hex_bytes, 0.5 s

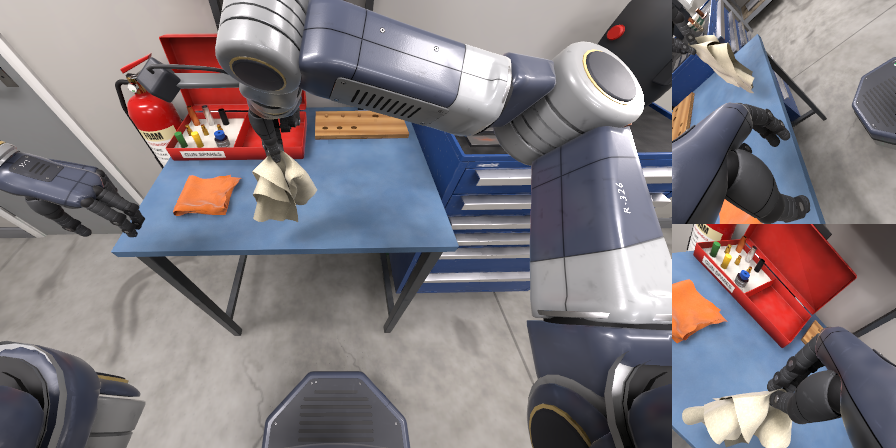R -106 259 362, -2 100 8, -28 -8 96, 0, tips 14 37 125, 23 47 125, 5 47 124, -10 43 56, -22 42 51. L -390 340 254, 0 100 0, -100 0 -8, 65, tips 15 -7 124, 24 -86 125, 7 -87 125, -10 -41 66, -21 -39 59. Base. Head 0 52. Camera 1341, 0 79 61, 100 0 0

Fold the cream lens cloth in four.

800800800800800800FFF800800800800800800800800800800800800800800800800800800800800800541800800800800800800800800800800800800800800800800800800800800
